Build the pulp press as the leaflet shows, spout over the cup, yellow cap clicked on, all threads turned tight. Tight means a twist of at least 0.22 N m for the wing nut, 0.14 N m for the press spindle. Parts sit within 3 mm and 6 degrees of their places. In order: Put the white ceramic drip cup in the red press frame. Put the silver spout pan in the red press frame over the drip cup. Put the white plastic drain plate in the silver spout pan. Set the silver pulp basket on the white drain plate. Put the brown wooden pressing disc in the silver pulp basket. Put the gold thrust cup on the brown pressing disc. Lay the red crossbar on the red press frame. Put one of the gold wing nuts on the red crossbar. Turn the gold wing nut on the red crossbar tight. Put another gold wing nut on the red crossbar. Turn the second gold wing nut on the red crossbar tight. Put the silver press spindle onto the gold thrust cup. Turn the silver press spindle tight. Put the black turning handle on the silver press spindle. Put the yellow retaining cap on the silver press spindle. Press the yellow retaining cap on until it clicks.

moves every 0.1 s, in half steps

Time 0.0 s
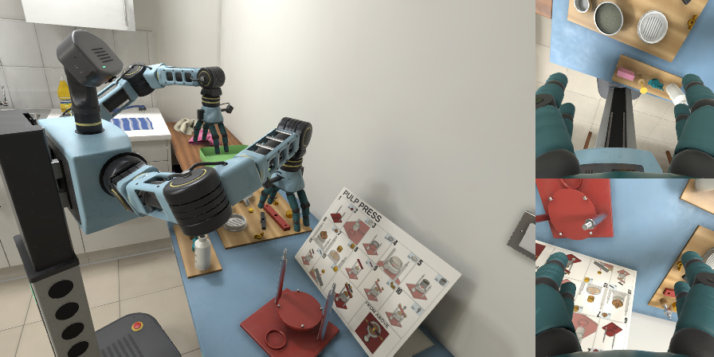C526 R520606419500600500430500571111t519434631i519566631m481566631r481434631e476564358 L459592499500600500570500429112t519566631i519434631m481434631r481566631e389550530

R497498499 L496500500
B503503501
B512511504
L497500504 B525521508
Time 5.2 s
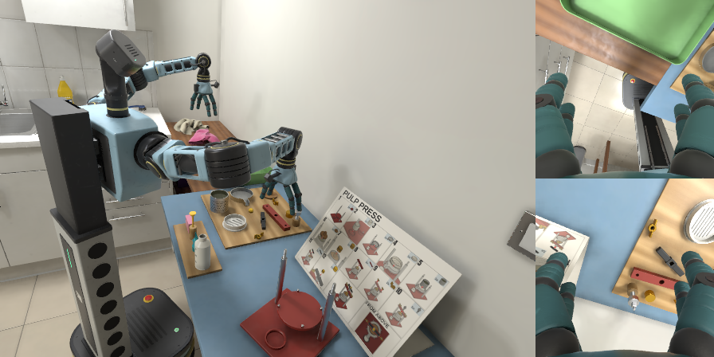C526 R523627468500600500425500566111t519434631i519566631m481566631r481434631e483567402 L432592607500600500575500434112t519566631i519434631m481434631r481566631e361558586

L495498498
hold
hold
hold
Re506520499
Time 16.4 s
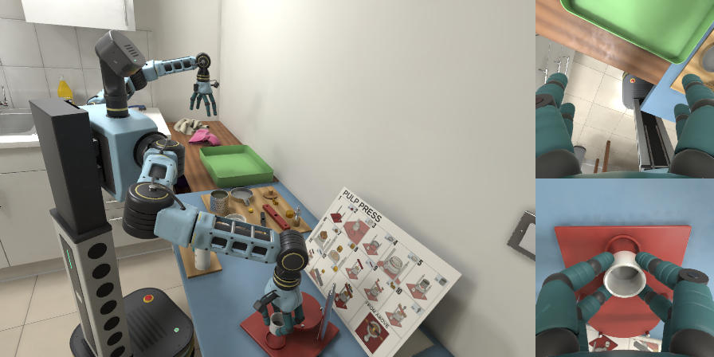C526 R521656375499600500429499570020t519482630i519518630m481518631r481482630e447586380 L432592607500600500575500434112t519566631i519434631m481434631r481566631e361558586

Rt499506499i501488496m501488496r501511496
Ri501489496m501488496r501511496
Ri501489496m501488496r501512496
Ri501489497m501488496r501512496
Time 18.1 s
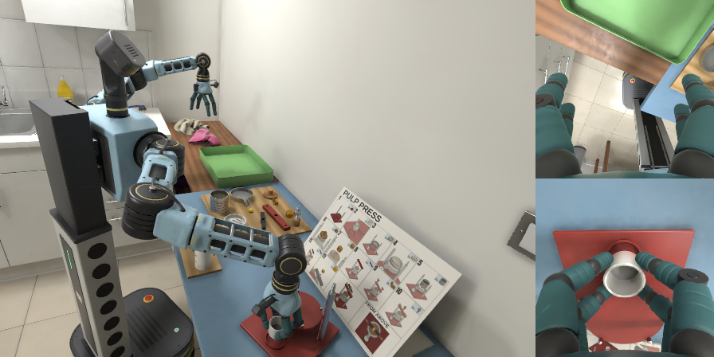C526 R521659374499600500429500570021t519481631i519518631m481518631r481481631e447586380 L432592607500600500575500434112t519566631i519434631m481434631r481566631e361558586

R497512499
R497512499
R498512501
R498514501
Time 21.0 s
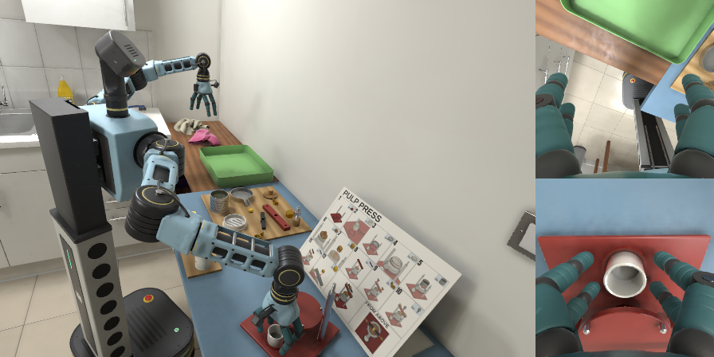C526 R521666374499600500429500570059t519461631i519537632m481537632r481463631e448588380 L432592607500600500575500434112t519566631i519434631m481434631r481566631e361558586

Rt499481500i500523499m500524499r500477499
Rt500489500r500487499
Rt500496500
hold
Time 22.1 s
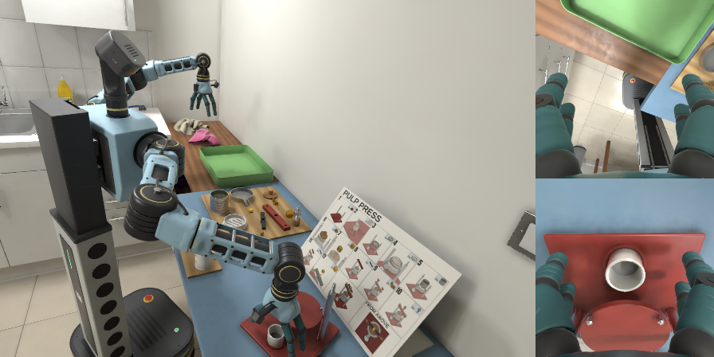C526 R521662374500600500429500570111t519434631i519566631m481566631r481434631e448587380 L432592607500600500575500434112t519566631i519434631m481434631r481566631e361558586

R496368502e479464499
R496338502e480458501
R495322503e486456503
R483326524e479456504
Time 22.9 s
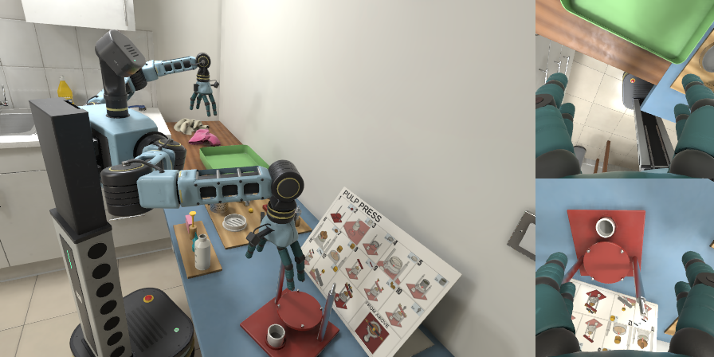C526 R515621385501600499428501569111t519434631i519566631m481566631r481434631e439574380 L432592607500600500575500434112t519566631i519434631m481434631r481566631e361558586

R426488665504490503500e467498501
R444508674504490503500e500502500
R462520680504490503500e538500501
R484528682504490503500e578498504
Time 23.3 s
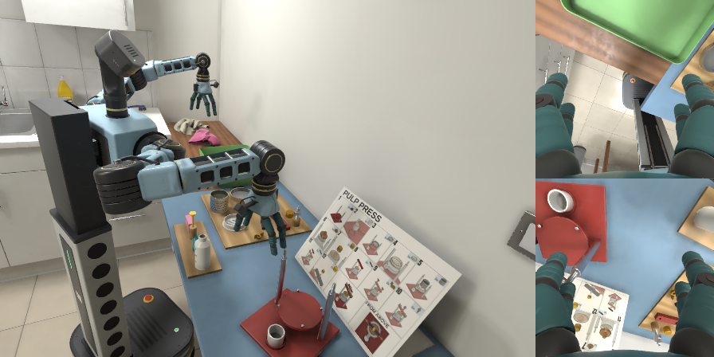C526 R506620411501600499424502565111t519434631i519566631m481566631r481434631e436574380 L432592607500600500575500434112t519566631i519434631m481434631r481566631e362558586

R504534683503488501500e613498511
R513538683503488501500e638502521
R516542684503488501500e657510538
R509544683504488500500e661520554
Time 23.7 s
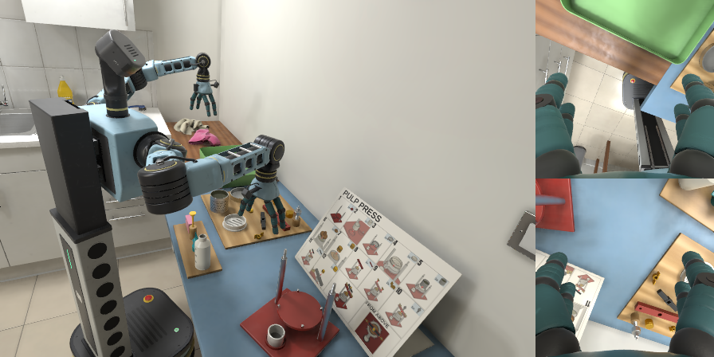C526 R507625438500600498421501561111t519434631i519566631m481566631r481434631e455573383 L432592607500600500575500434112t519566631i519434631m481434631r481566631e361558586

R500544683504488500500e663534571
R487544685504488500500e660552588
R479544685504488500500
R469544683504490498500
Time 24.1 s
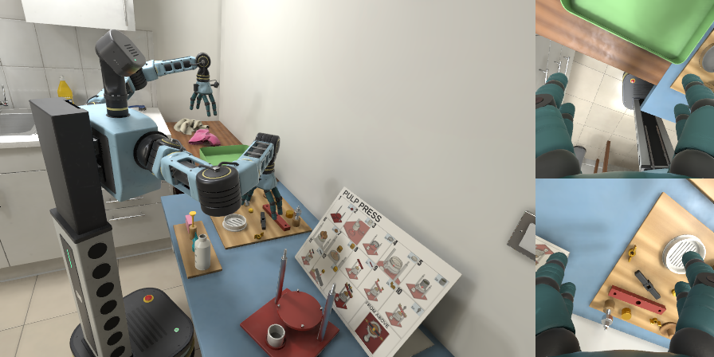C526 R507633470500600499416500555111t519434631i519566631m481566631r481434631e480580395 L432592607500600500575500434112t519566631i519434631m481434631r481566631e361558586

R462544682504490498500
R454544682502490499500
R453542682504488498500
R450542682503488501500
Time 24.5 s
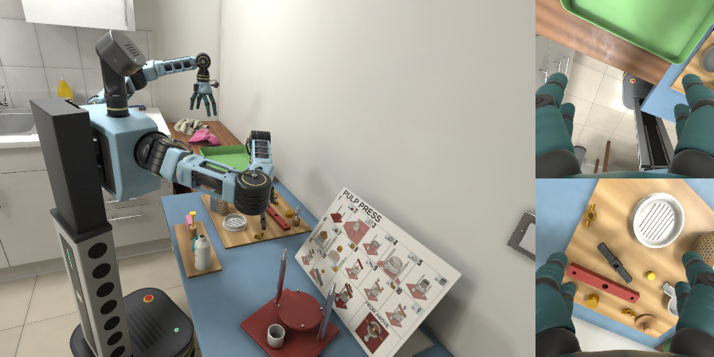C526 R501640497500600499413501550111t519434631i519566631m481566631r481434631e498593418 L432592607500600500575500434112t519566631i519434631m481434631r481566631e361558586

R450542682504488498500
R449544680502488499500
R449544680504488498500
R451546674504488498500
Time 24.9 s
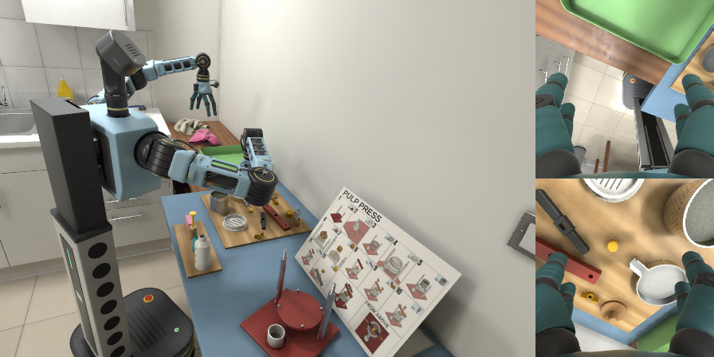C526 R494647525499600499411500545111t519434631i519566631m481566631r481434631e503603447 L432592607500600500575500434112t519566631i519434631m481434631r481566631e361558586

R452550667504490498500
R460554639504492498500
R469560598503494496500
R481552556
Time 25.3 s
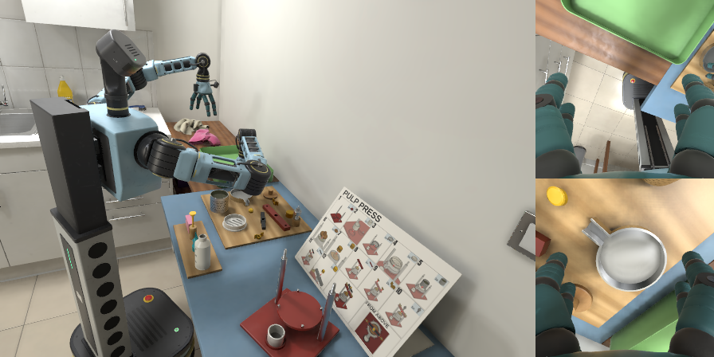C526 R488655545499600499409500541111t519434631i519566631m481566631r481434631e498607469 L432592607500600500575500434112t519566631i519434631m481434631r481566631e361558586

R490536525
R496518509
hold
hold
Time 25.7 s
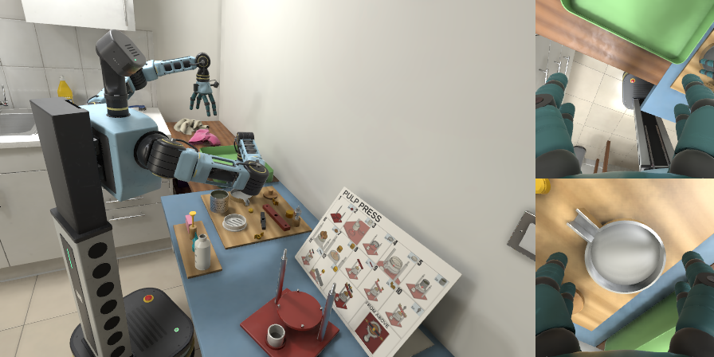C526 R487659548501600500408501540111t519434631i519566631m481566631r481434631e497609472 L432592607500600500575500434112t519566631i519434631m481434631r481566631e361558586

hold
R497502499t500501500i500498500m500498500r500501500
R499516498t500505500i500495500m500494500r500506500
R499532498501500502500i500495500
R499546498t500504500i500495500m500495500r500506500
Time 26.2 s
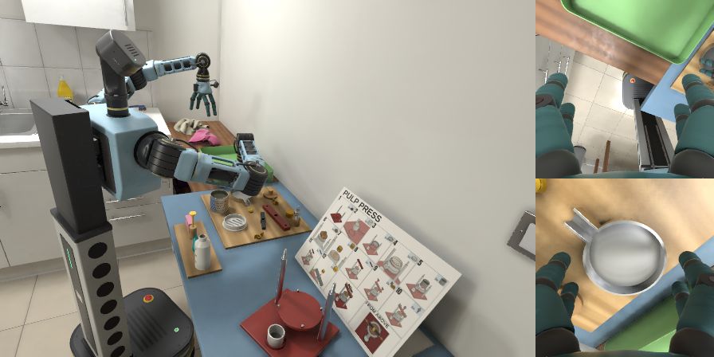C526 R487661548501600500408500540107t519438631i519562631m481561631r481439631e497610472 L432592607500600500575500434112t519566631i519434631m481434631r481566631e361558586

R499548498t500504500i500495500m500495500r500505500
R497536499t500504500i500495500m500495500r500506500
R497520499t500504500i500495500m500495500r500505500
Rt500504500i500495500m500495500r500505500
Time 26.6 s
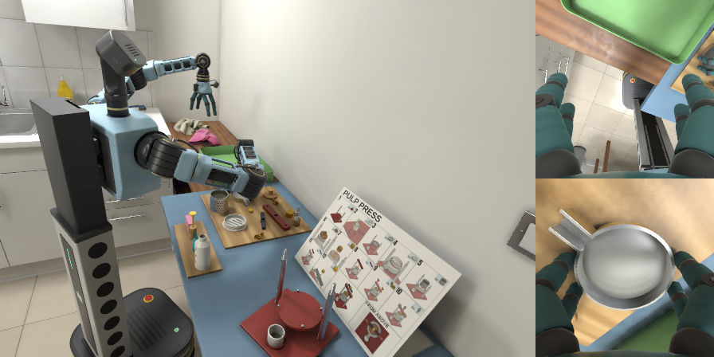C526 R487667548500600500408500540097t519443631i519556631m481556631r481445631e496612471 L432592607500600500575500434112t519566631i519434631m481434631r481566631e361558586

Rt500504500i500495500m500495500r500501500
Ri500494501m500494501r500508501
R499500498t500510502i500484502m500483502r500519502
Rt500517502i500474501m500473501r500530501
Rt500518502i500472501m500472501r500530501
Rr500530500
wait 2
R502476486500502500500
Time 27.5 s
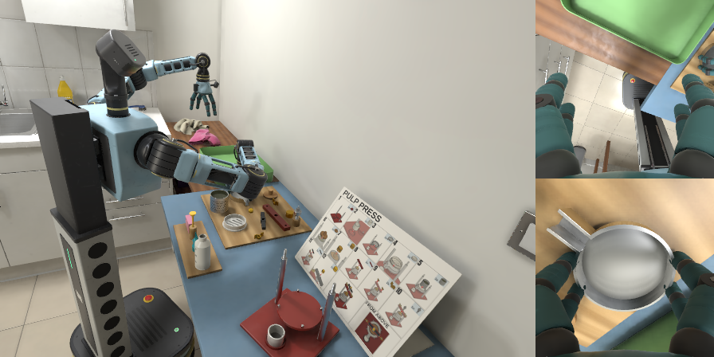C526 R487667548500600500408500540091t519446632i519553631m481553631r481447631e496612471 L432592607500600500575500434112t519566631i519434631m481434631r481566631e361558586

R508452467500506500500
R521430427500514500500
R536424384500524500500
R544426351500530500500
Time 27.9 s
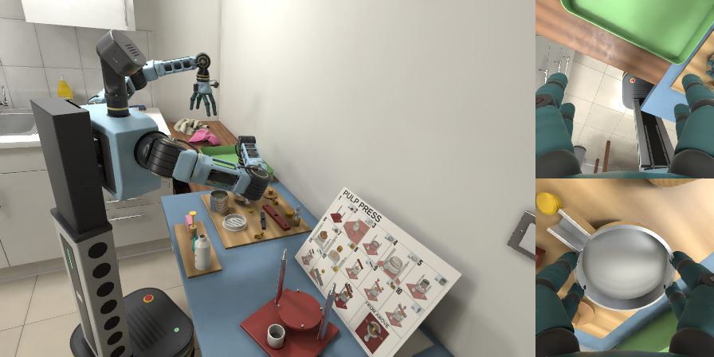C526 R489659540500600501411500546091t519446632i519553631m481553631r481447631e499610463 L432592607500600500575500434112t519566631i519434631m481434631r481566631e361558586

R550430332500534500500
R552432326498536501500
R553434324498538501500
R551436325496538500500
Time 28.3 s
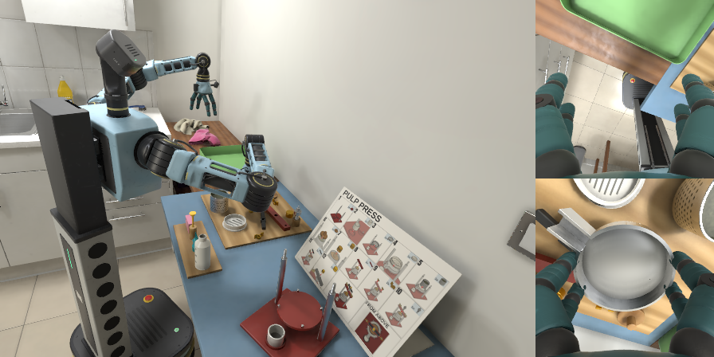C526 R498649514500600502421499561091t519446632i519553631m481553631r481447631e502603437 L432592607500600500575500434112t519566631i519434631m481434631r481566631e361558586

R550436323496536500500
R550434323496536500500
R550434323498536501500
R551434325498538501500e403410365
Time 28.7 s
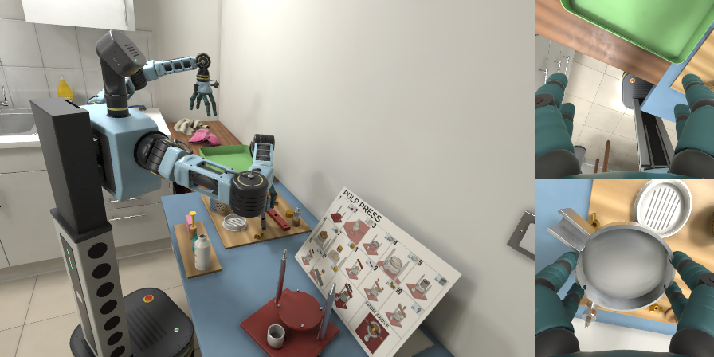C526 R506639487500600502434499575091t519446632i519553631m481553631r481447631e494590411 L432592607500600500575500434112t519566631i519434631m481434631r481566631e361558586

R549434326498538501500e392420382
R549434326498538501500e388436402
R548434324498536501500
R548434324498536501500
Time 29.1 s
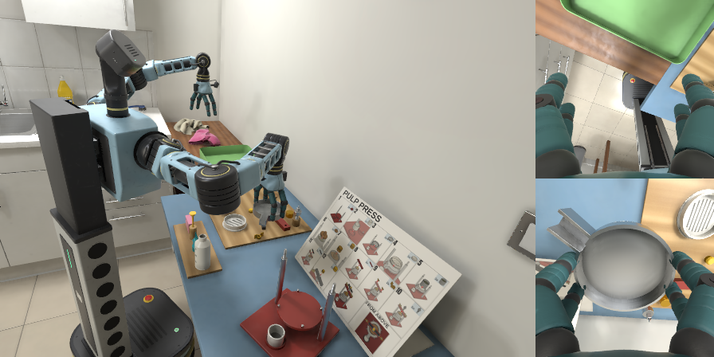C526 R515630461500600501450499587091t519446632i519553631m481553631r481447631e477578393 L432592607500600500575500434112t519566631i519434631m481434631r481566631e361558586

R550434323497538499500
R550432323497538499500
R550432323497538499500e436484474
R549432326497536499500e453490483
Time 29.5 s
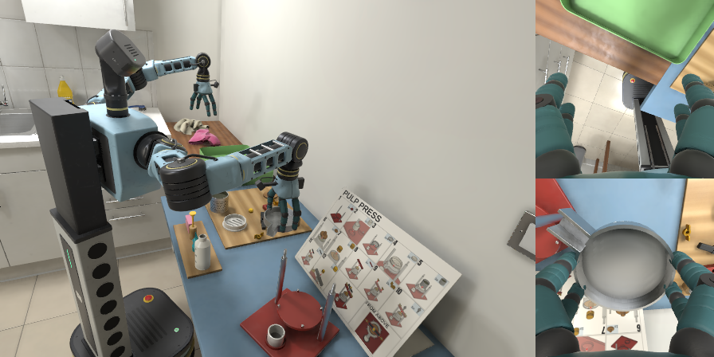C526 R523620434500600501468499595091t519446632i519553631m481553631r481447631e463573386 L432592607500600500575500434112t519566631i519434631m481434631r481566631e361558586

R549434326497536499500e470494490
R548438324497538499500e486488498
R547450326497538499500e496472506
R542486343497534499500e502474508
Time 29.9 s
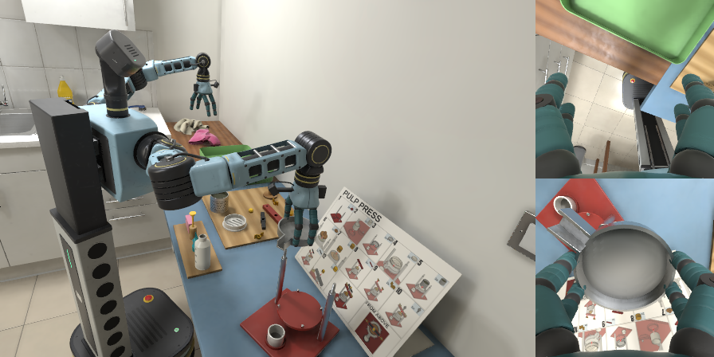C526 R532611408500600501487499599091t519446632i519553631m481553631r481447631e460571385 L432592607500600500575500434112t519566631i519434631m481434631r481566631e361558586

R534530367497528499500
R522574406497520499500
R512602443
R504618473
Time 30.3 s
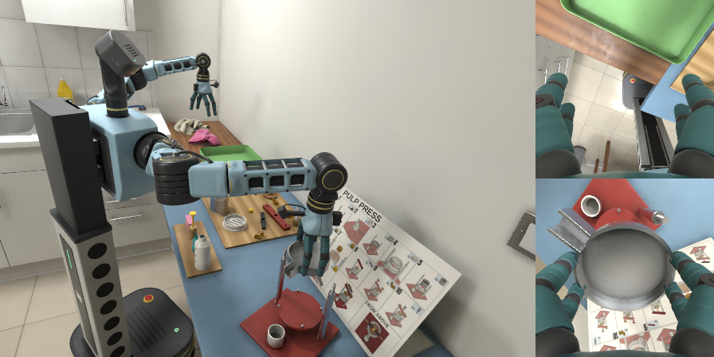C526 R537619391499600501499499600091t519446632i519553631m481553631r481447631e460570386 L432592607500600500575500434112t519566631i519434631m481434631r481566631e361558586

R499622489
R498624496e504528496
R496622497
R497612499
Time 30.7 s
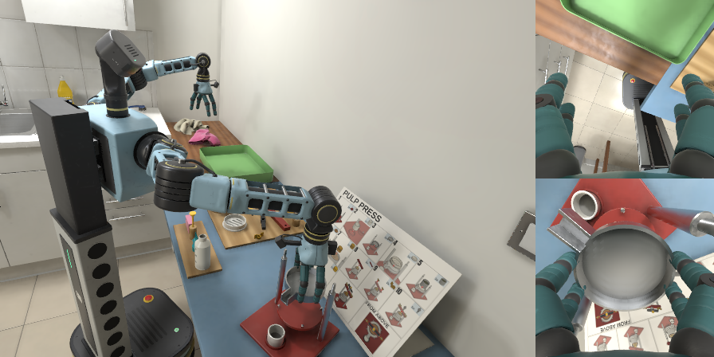C526 R537638390500600501500499600091t519446632i519553631m481553631r481447631e461574385 L432592607500600500575500434112t519566631i519434631m481434631r481566631e361558586

R496596500499500498500
R496564500
R496536500
hold
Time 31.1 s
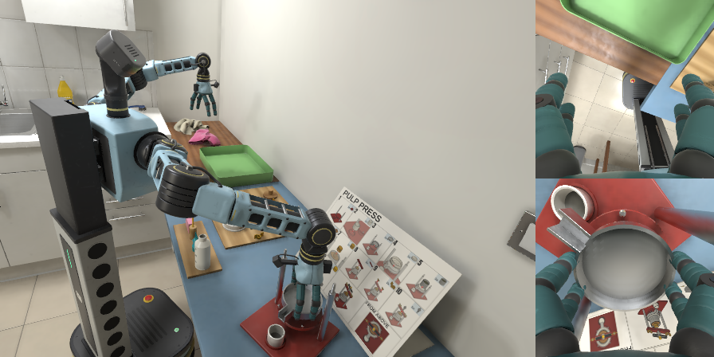C526 R537651390500600500500500600091t519446632i519553631m481553631r481447631e463576385 L432592607500600500575500434112t519566631i519434631m481434631r481566631e361558586

hold
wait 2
R497498499
R497500499
R496504500500502500500
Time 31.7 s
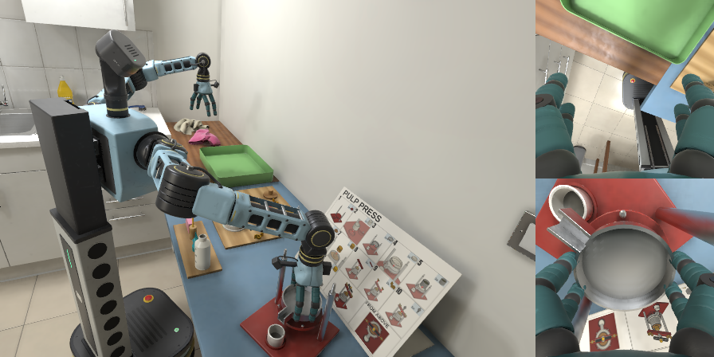C526 R537652389500600500500500600091t519446632i519553631m481553631r481447631e463576385 L432592607500600500575500434112t519566631i519434631m481434631r481566631e361558586

R496506500
R496508500
R497510499
R497510499
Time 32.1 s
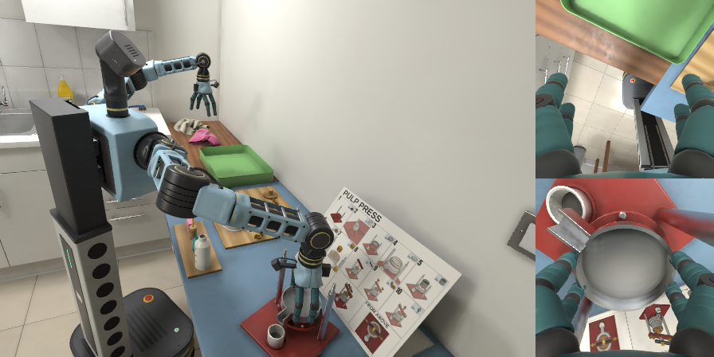C526 R537653389500600500501500600091t519446632i519553631m481553631r481447631e463576385 L432592607500600500575500434112t519566631i519434631m481434631r481566631e361558586

R497510499
R497510499
R498510501
R498510501
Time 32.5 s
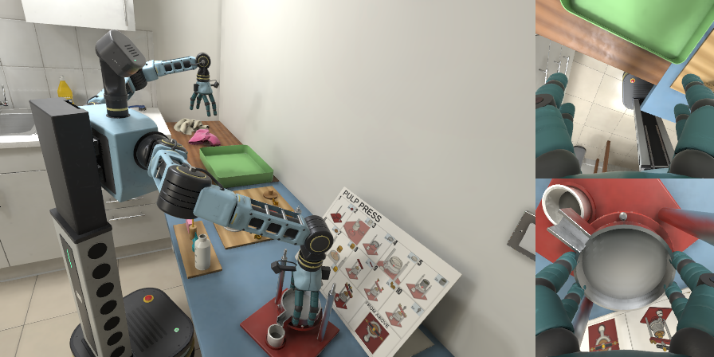C526 R537655389500600500501500600091t519446632i519553631m481553631r481447631e464577385 L432592607500600500575500434112t519566631i519434631m481434631r481566631e361558586

hold
R497498499
hold
Rt499517501i501472500m501473500r501529500
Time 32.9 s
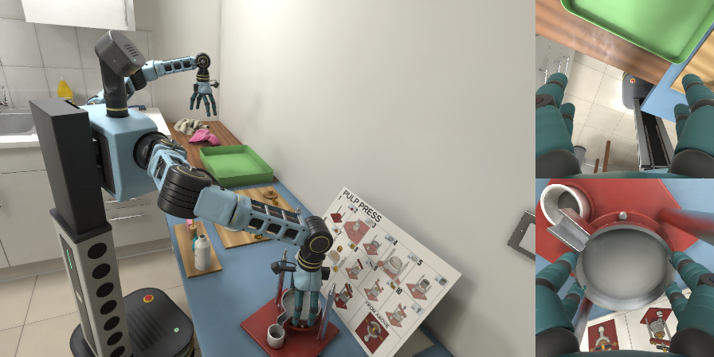C526 R537656389500600500501500600091t519446632i519553631m481553631r481447631e464577386 L432592607500600500575500434112t519566631i519434631m481434631r481566631e361558586

Ri501472500m501473500r501529500
Ri501472500m501473500r501529500
Ri501472500m501473500r501529500
Rt499511501i501480501m501481501r501520501
Rt500503501i500494501m500494501r500506501
Rt500499500i500501500m500501500r500499500
Rt500497500i500503500m500503500r500497500
Rt500495500i500505500m500505500r500494500
R496498502t500494500i500506500m500506500r500493500
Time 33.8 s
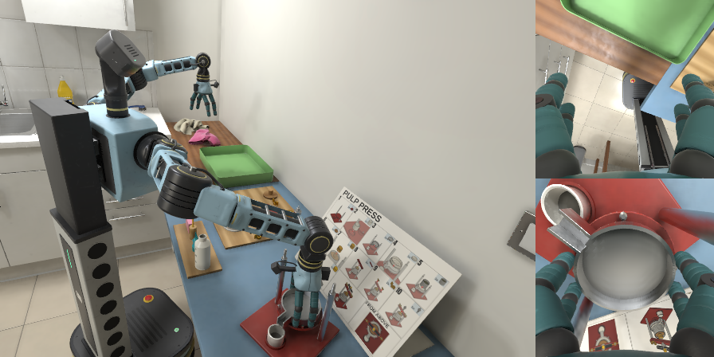C526 R537656389500600500501500600101t519441631i519558631m481558631r481442631e464577386 L432592607500600500575500434112t519566631i519434631m481434631r481566631e361558586

Rt500497500i500504500r500495500
Rr500498500
hold
R497498499r500501500
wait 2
R497492499
R498466501
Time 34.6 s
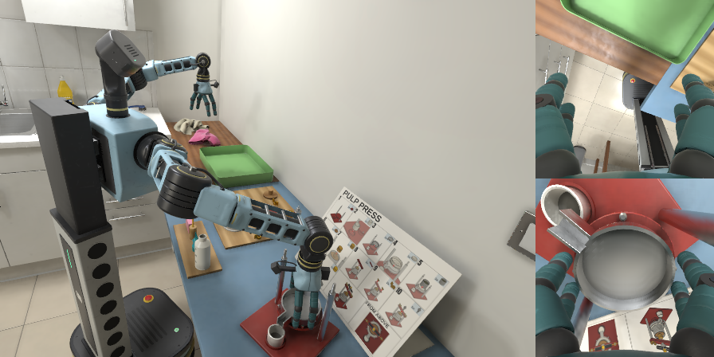C526 R537656389500600500501500600106t519439631i519561631m481562631r481439631e464577386 L432592607500600500575500434112t519566631i519434631m481434631r481566631e361558586

R498434505
R496394524500496500500
R496376549500492500500e484476499
R494390595500484500500e497480504
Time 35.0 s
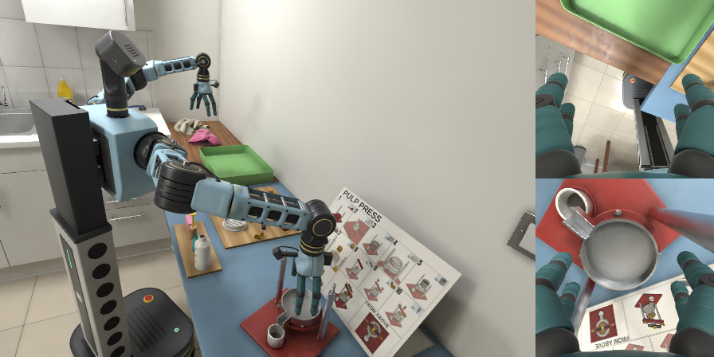C526 R537643392500600500499500600106t519439631i519561631m481561631r481439631e461573385 L432592607500600500575500434112t519566631i519434631m481434631r481566631e361558586

R491422634500478500500e513492507
R481462664500472500500e523496511
R467490675500466500500e528504511
R449508675501460502500e528506511
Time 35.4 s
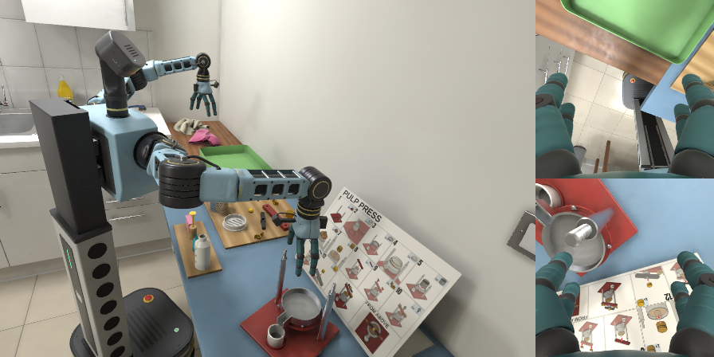C526 R535634414501600499486501599106t519439631i519561631m481561631r481439631e463572386 L432592607500600500575500434112t519566631i519434631m481434631r481566631e361558586

R432518673503456501500e530510512
R416526667503452501500e534512514
R404530662503450501500e537514515
R395534657503448501500e543516519
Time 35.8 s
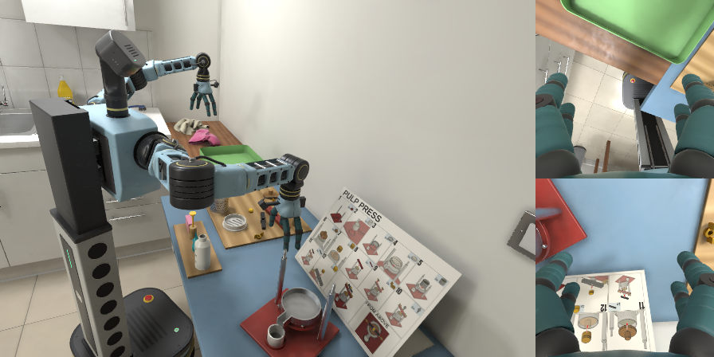C526 R524637440501600499463501593106t519439631i519561631m481561631r481439631e468574388 L432592607500600500575500434112t519566631i519434631m481434631r481566631e361558586

R390536651503448501500e555522529
R386538648503446501500e569532539
R386538648503446501500e584548552
R386538648503446501500
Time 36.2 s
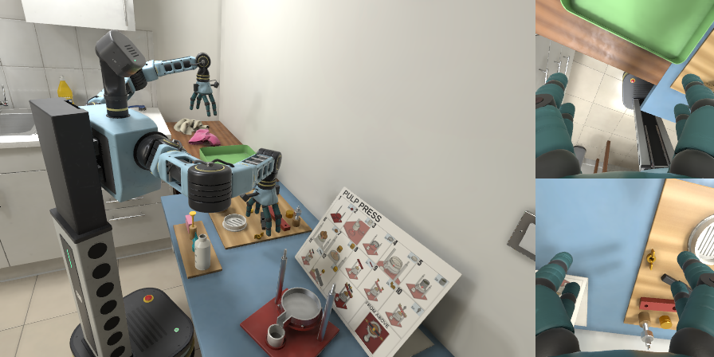C526 R507643463501600499439501579106t519439631i519561631m481561631r481439631e477578393 L432592607500600500575500434112t519566631i519434631m481434631r481566631e361558586

R388538648503446501500
R390540642501448502500
R400546631501452502500
R422554599503464501500
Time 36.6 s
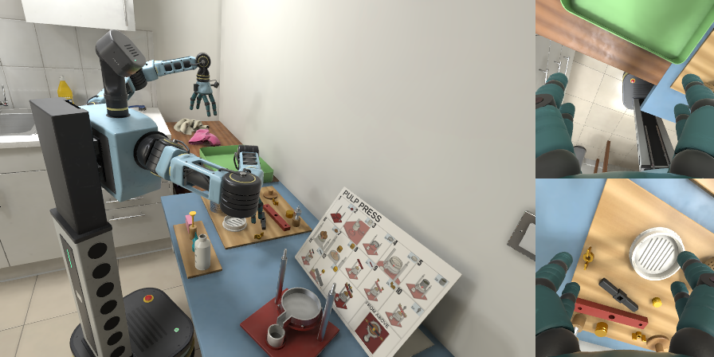C526 R491650485500600499420501559106t519439631i519561631m481561631r481439631e493589409 L432592607500600500575500434112t519566631i519434631m481434631r481566631e361558586

R447556564503476501500
R470542533
R484524513
hold
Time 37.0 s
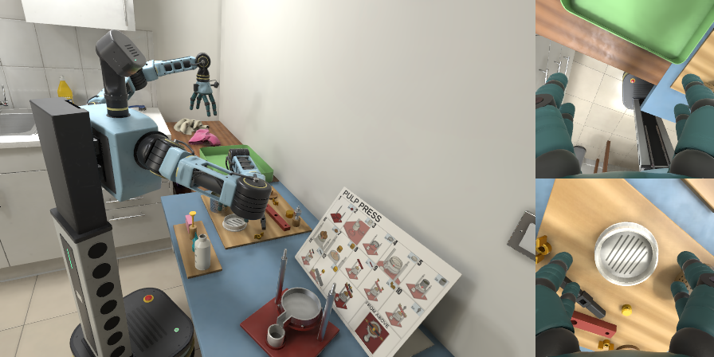C526 R484657493500600500414500551106t519439631i519561631m481561631r481439631e498596418 L432592607500600500575500434112t519566631i519434631m481434631r481566631e361558586

hold
hold
hold
R498516501t500504500i500495500m500495500r500505500
R498534501
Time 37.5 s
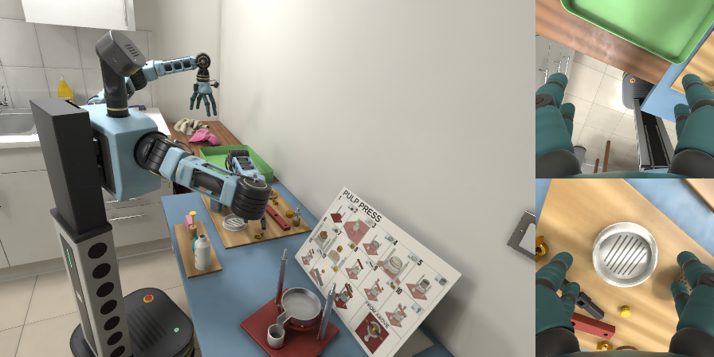C526 R484658493500600500414500551104t519440631i519560631m481560631r481440631e498597418 L432592607500600500575500434112t519566631i519434631m481434631r481566631e361558586

R498548501t500504500i500495500m500495500r500505500
R500550500t500504500i500496500m500495500r500505500
R497536499t500504500i500495500m500495500r500505500
R497520499t500504500m500496500r500505500
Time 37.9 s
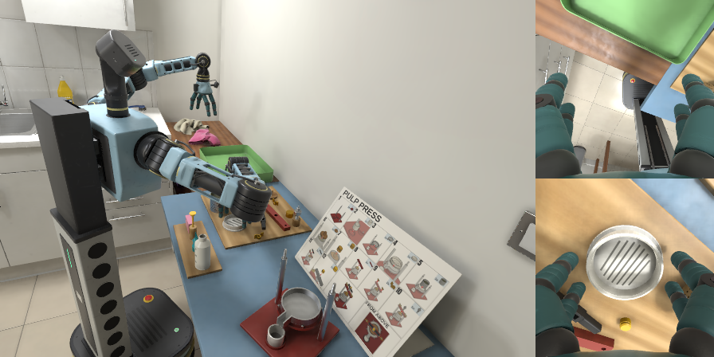C526 R484665493500600500414500551092t519446631i519554631m481554631r481447631e498599419 L432592607500600500575500434112t519566631i519434631m481434631r481566631e361558586

Rt500504500i500496500m500495500r500505500
Rt500504500i500495500m500495500r500505500
Rt500504500m500495500r500505500
Rt500504500i500495500m500495500r500505500
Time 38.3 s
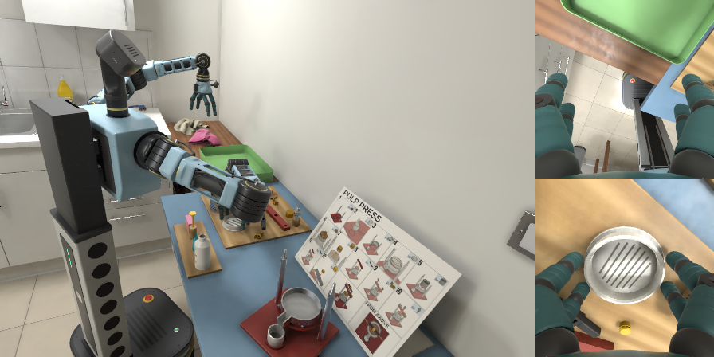C526 R484666493500600500414500551083t519450631i519550631m481549631r481452631e498599419 L432592607500600500575500434112t519566631i519434631m481434631r481566631e361558586

Rt500504500i500495500m500495500r500505500
Rt500504500i500495500m500495500r500505500
Rt500504500i500495500m500495500r500501500
Rt500500499i500501500m500501500
Rt500504500i500492500m500492500r500509500
Rt500510500i500484500m500484500r500518500
Rt500514500i500477498m500477498r500524498
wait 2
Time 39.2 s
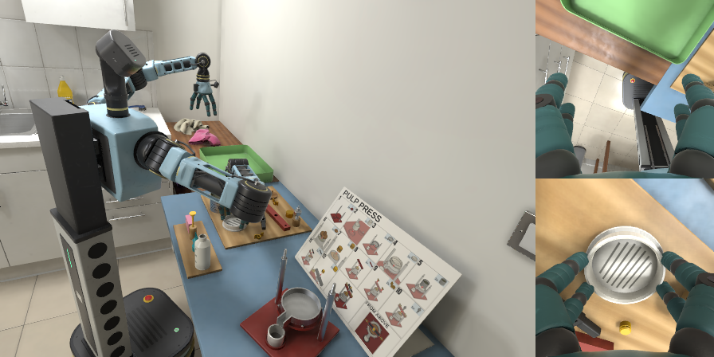C526 R484666493500600500414500551071t519456631i519544631m481544631r481457631e498599419 L432592607500600500575500434112t519566631i519434631m481434631r481566631e361558586

R504472489
R512444474500502500500
R530416438500504500500
R546402403500508500500
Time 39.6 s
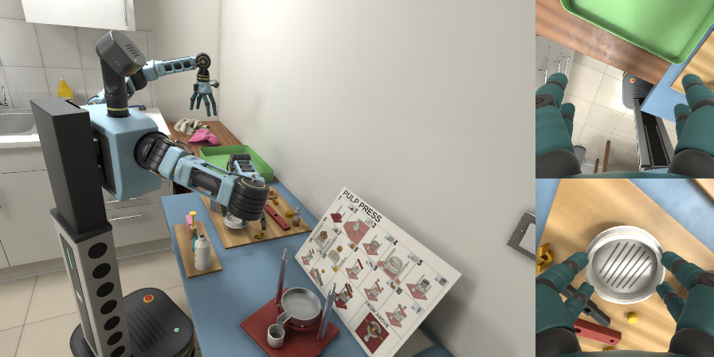C526 R487658489500600500414500552071t519456631i519544631m481544631r481457631e496595415 L432592607500600500575500434112t519566631i519434631m481434631r481566631e361558586

R558398375500510500500
R565396358500512500500
R567398352500512500500e370414393
R569398352498512501500e370438411
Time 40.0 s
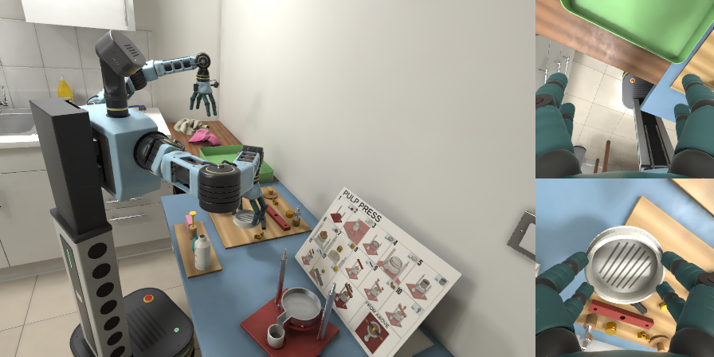C526 R498642468500600501418500557071t519456631i519544631m481544631r481457631e480579396 L432592607500600500575500434112t519566631i519434631m481434631r481566631e361558586

R569398352498512501500
R571400351498512501500
R570400349500512500500
R572402348500510500500
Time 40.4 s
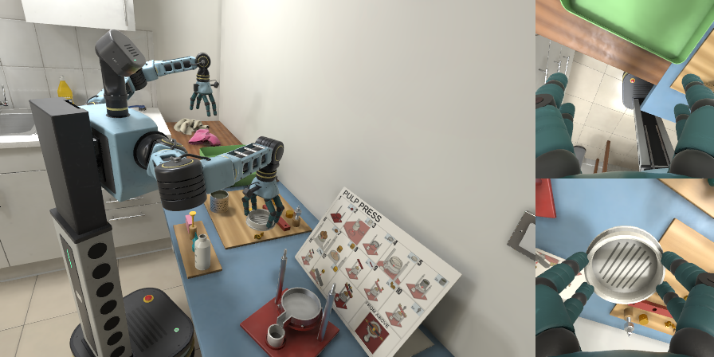C526 R509627445500600501421499562071t519456631i519544631m481544631r481457631e462573386 L432592607500600500575500434112t519566631i519434631m481434631r481566631e361558586

R572406345499510498500e447492484
R573412343497510499500e470492493
R573422338497512499500e487496497
R576436335497512499500e504494503
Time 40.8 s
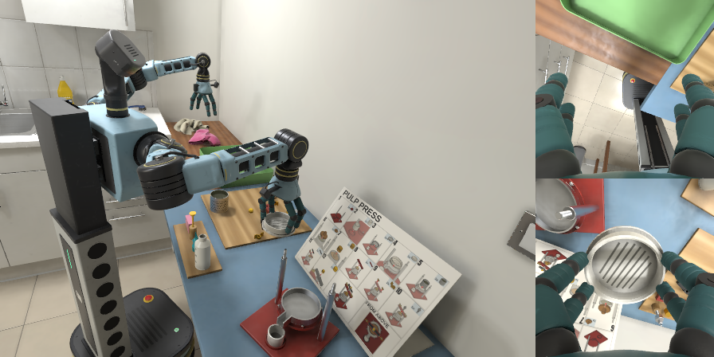C526 R521614421500600502425499566071t519456631i519544631m481544631r481457631e455571384 L432592607500600500575500434112t519566631i519434631m481434631r481566631e361558586

R578458334497510499500e519498506
R576488335497508499500
R566532355497506499500
R552572380497506499500
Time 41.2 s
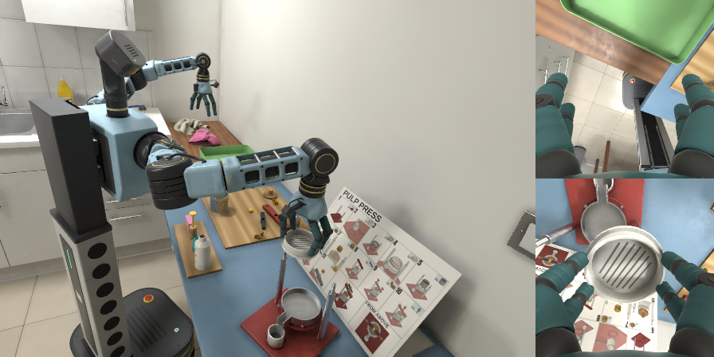C526 R533613398499600502428498569071t519456631i519544631m481544631r481457631e458571385 L432592607500600500575500434112t519566631i519434631m481434631r481566631e361558586

R532604421
R517618453
R506626477e504528496
R499624489
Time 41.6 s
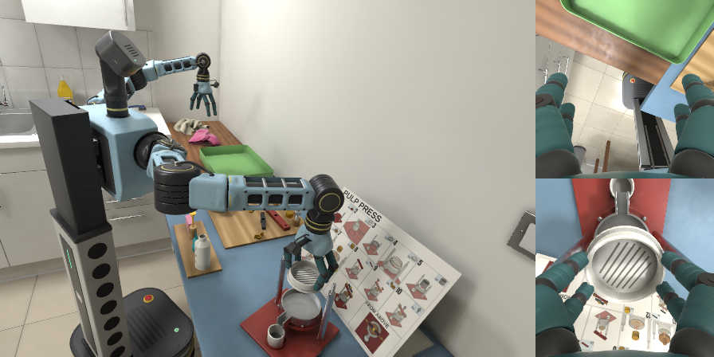C526 R537631390499600502429498570071t519456631i519544631m481544631r481457631e460574385 L432592607500600500575500434112t519566631i519434631m481434631r481566631e361558586

R498616496
R496598497
R497568499
R496538500
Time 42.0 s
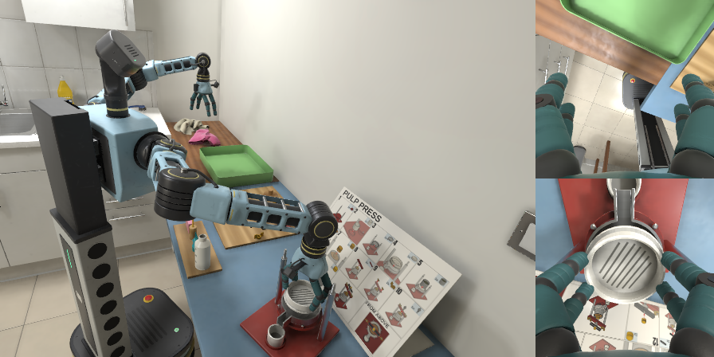C526 R537646389500600501429499570071t519456631i519544631m481544631r481457631e461578384 L432592607500600500575500434112t519566631i519434631m481434631r481566631e361558586

hold
R496504500
R497500499
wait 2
R498500501
